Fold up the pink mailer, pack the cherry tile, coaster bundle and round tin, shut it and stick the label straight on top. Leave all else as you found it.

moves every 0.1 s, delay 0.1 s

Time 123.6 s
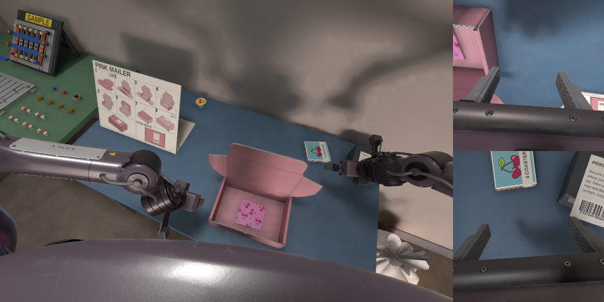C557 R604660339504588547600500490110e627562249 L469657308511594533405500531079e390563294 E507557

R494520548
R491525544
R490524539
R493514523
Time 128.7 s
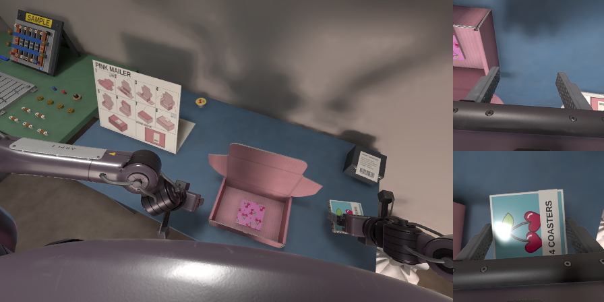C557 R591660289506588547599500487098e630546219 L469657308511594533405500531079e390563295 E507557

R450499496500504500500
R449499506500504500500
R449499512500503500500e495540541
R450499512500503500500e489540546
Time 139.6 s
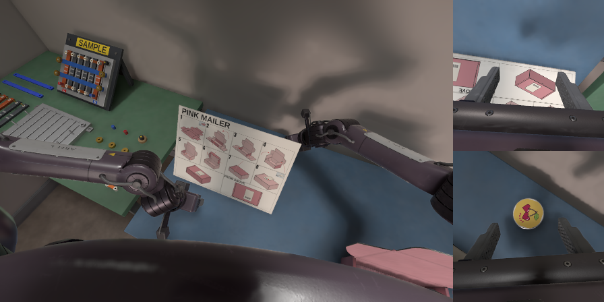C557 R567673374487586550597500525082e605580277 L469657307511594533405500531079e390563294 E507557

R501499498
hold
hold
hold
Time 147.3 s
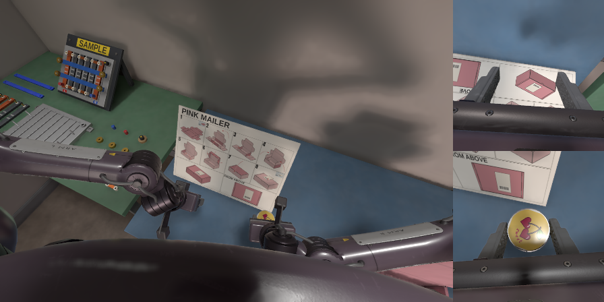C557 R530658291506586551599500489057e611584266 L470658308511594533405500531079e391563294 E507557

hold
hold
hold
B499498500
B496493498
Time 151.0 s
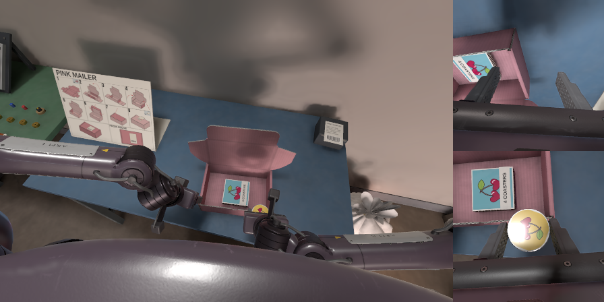C557 R524659299506586551599500489057e606597256 L468655311515594531411499545078e385559290 E507557

R479502538501501500500 L491488514500519501495
R479504537 L492488514500519502500
R481512534 L492487514500519502495
R485522528 L492487514500519502500
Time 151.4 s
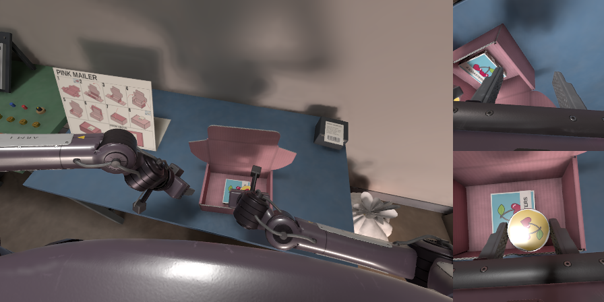C557 R515661316506586551599500487057e593609253 L464650318521595525428498569064e381554284 E507557

R490532518 L492488513500519502495
R495537509 L492488513499519501500
R499529502 L492487512499518501495e500490500
R501516499 L493488512500517502500
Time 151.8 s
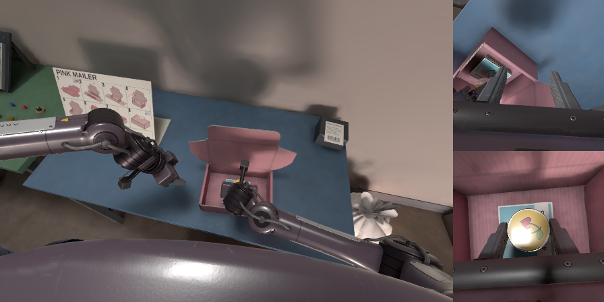C557 R511677324506586551599500487057e586612254 L460644325526595516454497589054e380550282 E507557

R501510498 L496492507500512502496
R501508498500500500516
R500504499
R500501499
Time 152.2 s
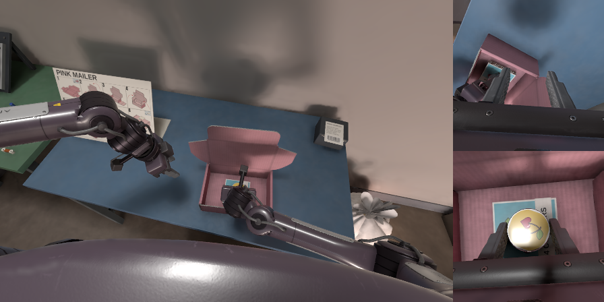C557 R511680323506586551599500487057e585613254 L458642327526596513464497593050e380549283 E507557

hold
hold
hold
hold
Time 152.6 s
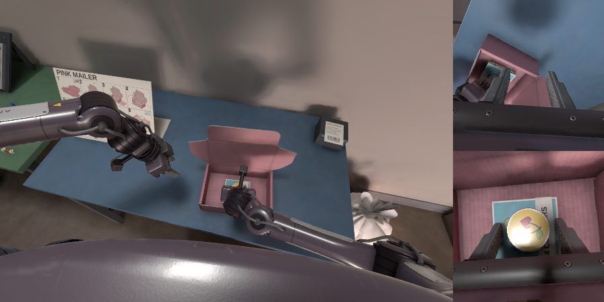C557 R511681323506586551599500487073e585613254 L458642327526596513463497593050e380549283 E507557

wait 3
R501499499 L501500499
hold
R501499499
L501499499
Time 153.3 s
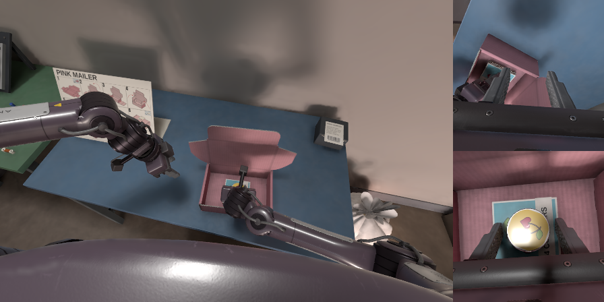C557 R511680323506586551599500488073e585613254 L458642327526596513463497593050e380549283 E507557

hold
R501499499
R501495499e498497499 L501494499e500496501
R500487499e498489499 L501487499e500488501
R500481499e498483499 L501482499e501482501
R501481499e498482500 L501481498e501481501
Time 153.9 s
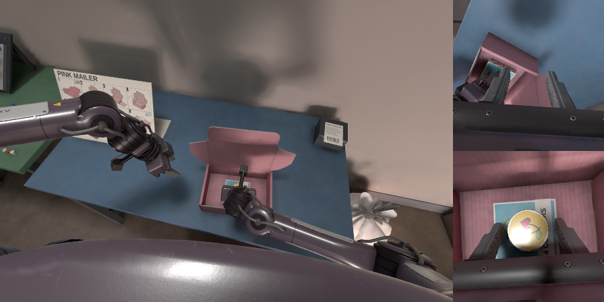C557 R511680323506586551599500488073e585613253 L458642327526596514463497593050e380549283 E507557

R501487499e499487500 L501486498e501486501
hold
hold
hold
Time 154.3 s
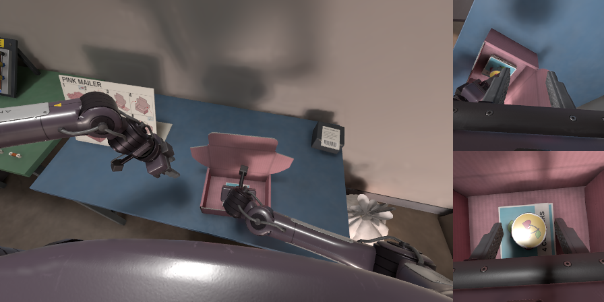C557 R512681324506586551599500488073e585613254 L458642327526596513463497593050e380549283 E507557

hold
hold
R499490496493500501500 L513493511501507499500
R498482494485500502500 L524488523502514499500
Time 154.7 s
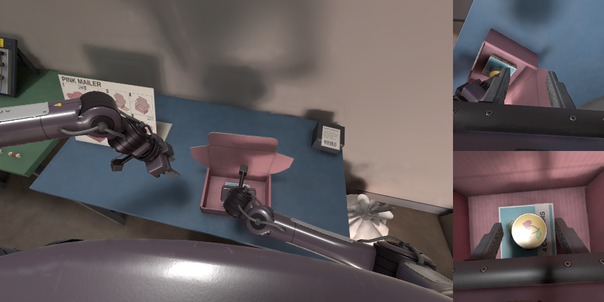C557 R511680323506586550599500488073e584614251 L459642327526596513465497593050e382549285 E507557

R500479493482500502500 L522491525500516500500
R503481493483500502500 L514496522499515500500
R503488495490501501500 L507499513500509500500
R501496498497501500500e492501501 L502499503500503500500
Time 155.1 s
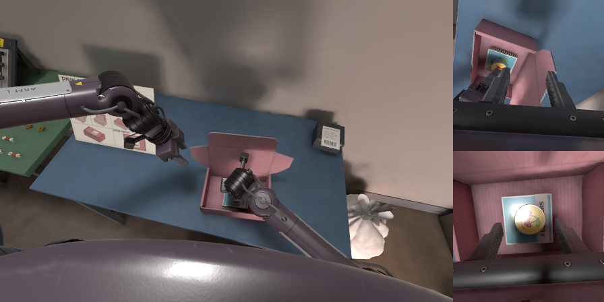C557 R511671321503596527599501488073e570621238 L467639338530595507486497599050e388548294 E507557

Re499499508
hold
Re498499509
Re498499512
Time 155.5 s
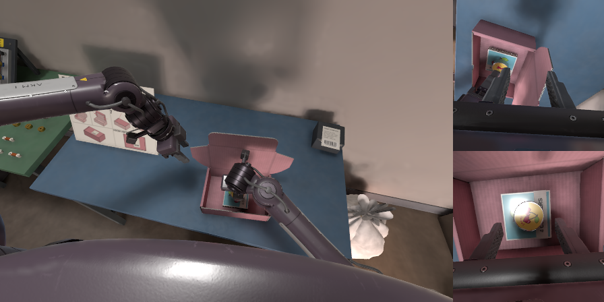C557 R511671321504596526599500487073e570620241 L467639338530595506488497599050e389548294 E507557

Re497499512
Re497498513
Re498497514
Re498497516
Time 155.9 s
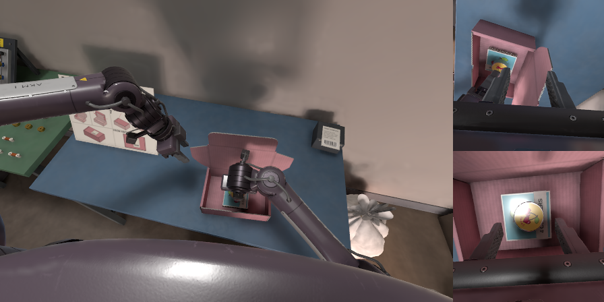C557 R511671321504596526599500487073e570619246 L467639338530595507488497599050e389548294 E507557

Re499496518
Re501494519
Re503492522
Re505490525
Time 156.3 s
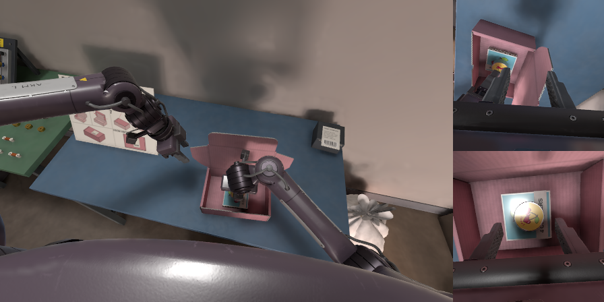C557 R511671321503596526599500487073e571617255 L467639338530595507488497599050e389548294 E507557

Re508488527
Re511484529
Re512481530
R501496499499499501478e514474535 L501499501500502500500
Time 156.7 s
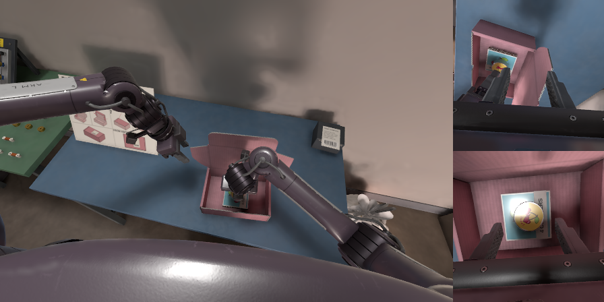C557 R511671321504596526599500487073e576610267 L467639338530595506488497599050e389548294 E507557

R504489497495496501500e516460547 L503501507500506501500
R510482496491493501500e517450548 L504502514499510501500
R516480498492490501500e521453534 L505503518498514501500
R521481499496486501500e527463516 L505504520498515502500
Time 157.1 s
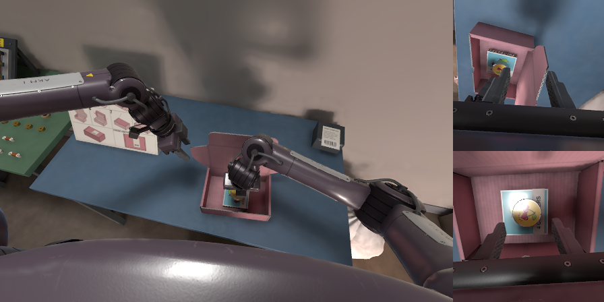C557 R514666320501598519600500495051e585591284 L468640343529596502499498600050e394548300 E507557

R523483499500483501500e530468506 L504502514499511501500
R523484499502482501500e530468502 L503499505500505500500
R522483499503482501500e529472496
R522483500503482501500e528480489
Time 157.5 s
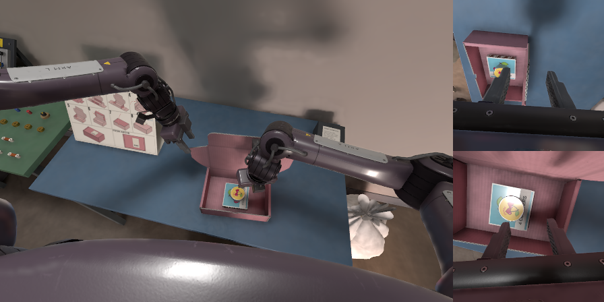C557 R523659320495598519598501520051e598577284 L469641348528596496513500599050e398547303 E507557

R522485501503482501500e527485485
R523485501503482501500 L500500499
R523484501503482500500
R523485501502483500500
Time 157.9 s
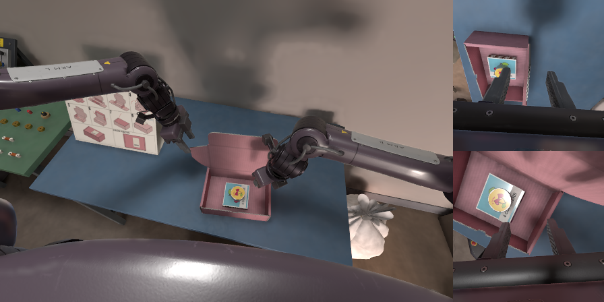C557 R534652321488597521588500547051e610571277 L469641348528596496513500599050e398547303 E507557

R523485501502483501500
R523484500503482501500
R522484500503482501500
R522485500503483501500
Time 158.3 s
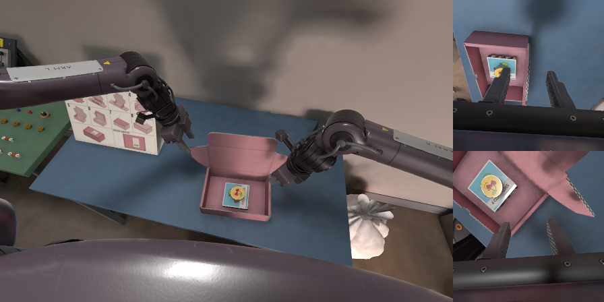C557 R545644321481596520570499571051e619565267 L469641348528596496513500599050e398547303 E507557

R521487502503483501500
R520489504503482501500
R518493508502482503500
R514497512501483504500
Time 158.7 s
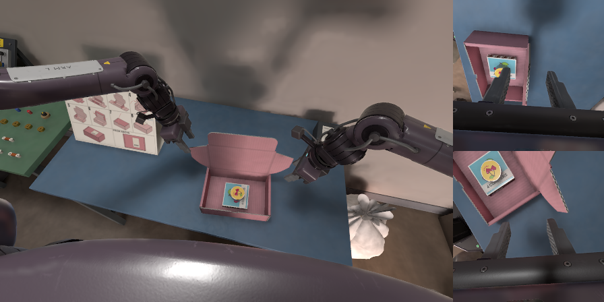C557 R553640323474595519551497586051e624560259 L469641348528596496513500599050e398547303 E507557

R511502516501483505500
R509505519501483505500
R507507520501483506500e492501516
R506508521500483506500e488501522
